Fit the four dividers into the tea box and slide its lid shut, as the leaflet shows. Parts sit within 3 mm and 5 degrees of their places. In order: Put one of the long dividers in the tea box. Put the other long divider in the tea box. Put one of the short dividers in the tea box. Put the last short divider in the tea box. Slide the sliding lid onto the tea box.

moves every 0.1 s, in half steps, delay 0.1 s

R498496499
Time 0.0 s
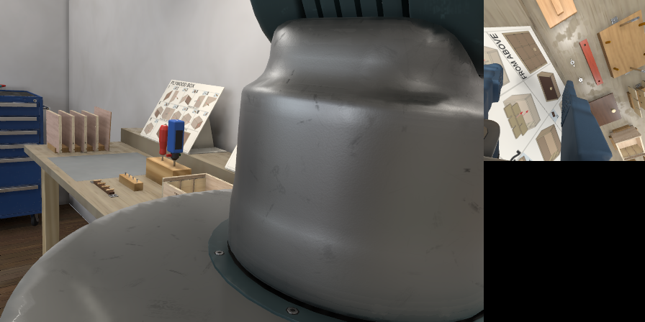C513 R615533413500600500401500510090e564412356

B501502500
R497498497 B504509500
B508517500
B513526500
B516534500
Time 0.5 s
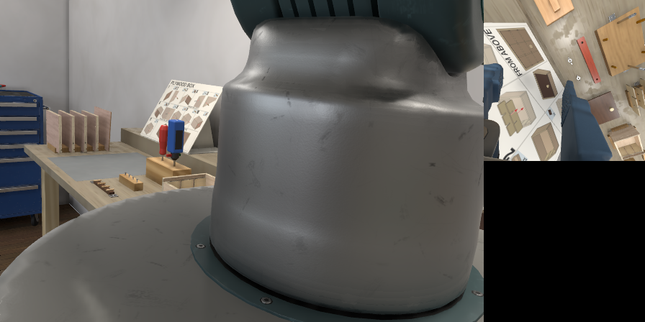C513 R609533417500600500401500510090e558411360

B519541500
B523547500
B526552500
B527557500
B528560500
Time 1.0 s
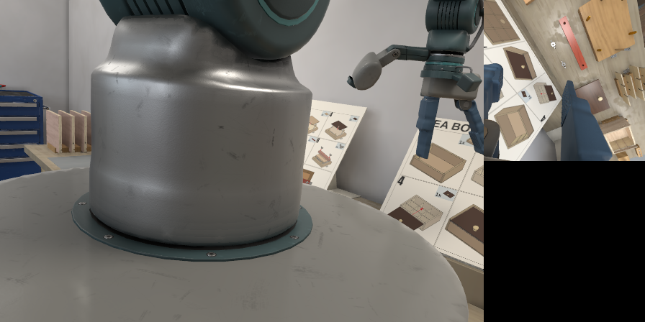C513 R584534432500600500401500510090e533412375

R497496497 B529562500
B530562500
B530561500
B529560501
B527557501
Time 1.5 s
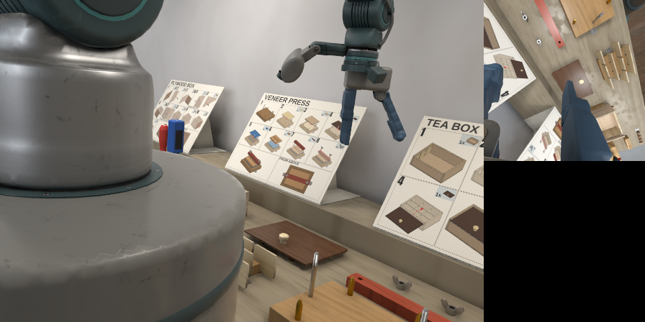C513 R552534451500600500401500510090e501412394

B525552500
B522546500
B519540500
B516533500
B512526500
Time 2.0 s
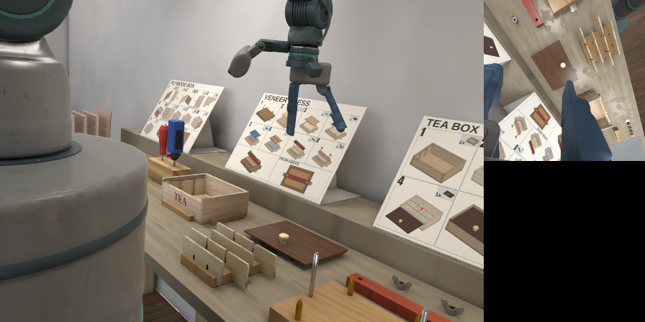C513 R531533464500600500401500510090e482412406

B508517500
B504508500
hold
hold
hold
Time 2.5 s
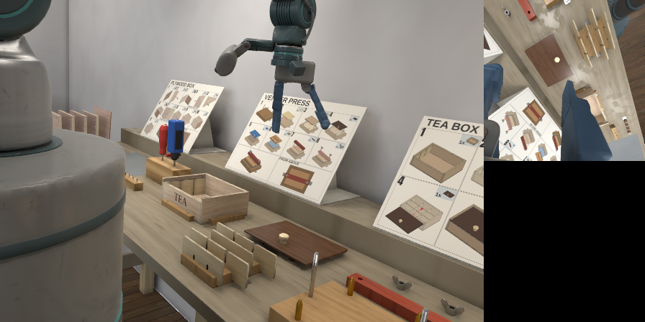C513 R525533468500600500401500510090e474412410

hold
R492496494499512502460
R491494488498528507460
R488492485498542509460
R485492481497550511460
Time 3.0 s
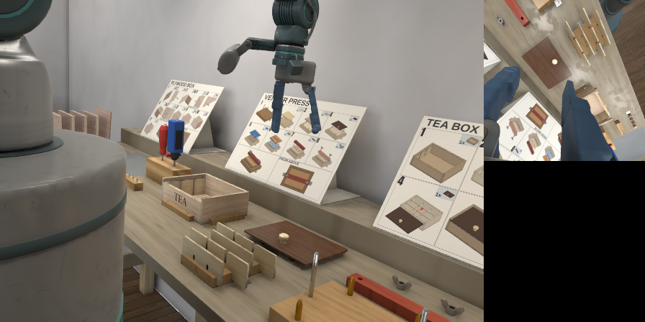C513 R524533466496600499403497524058e475412410

R482490480497554511464
R482490480497554511500
R482492480495554514500
R484492479495554514500
R485490481497556513500
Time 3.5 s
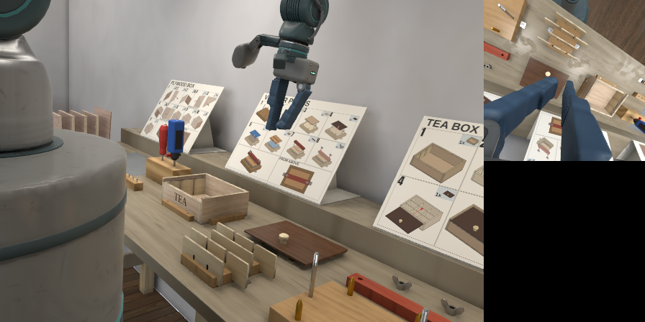C513 R520531461483599501432488573013e476410406

R483490482497556513500
R483490482497554511500
R483492482497554511500
R485490481497554513500
R485490481495554514500
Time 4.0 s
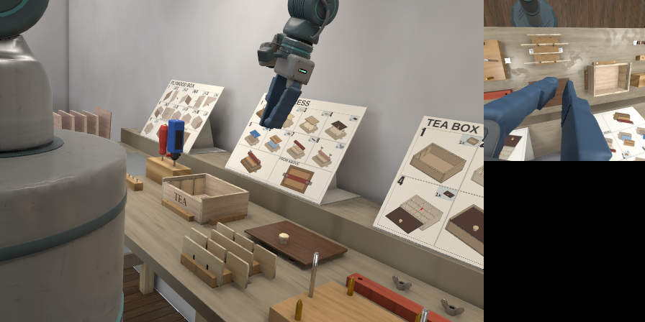C513 R516529457474596509480485597013e477407401

R485490481495554514500
R483492484497554511500
R485492483497554511500
R485490481497554511500
R485490481495554514500
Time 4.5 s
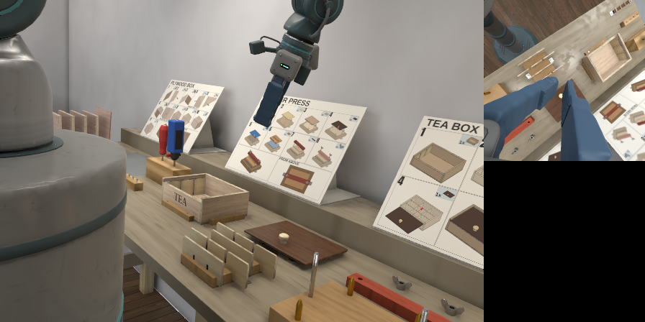C513 R513528453471594520528489595013e476404396

R485490483495554514500
R487492483497554511500
R487492483497552511500
R488492485496540509500
R493494489498528507500
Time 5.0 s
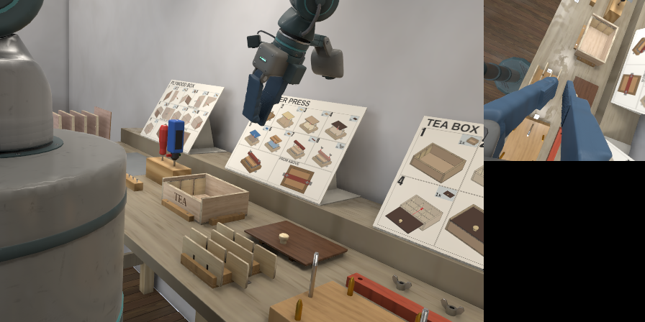C513 R510526448473591532574499567013e473399389

R495496495499514502500
hold
hold
hold
hold
hold
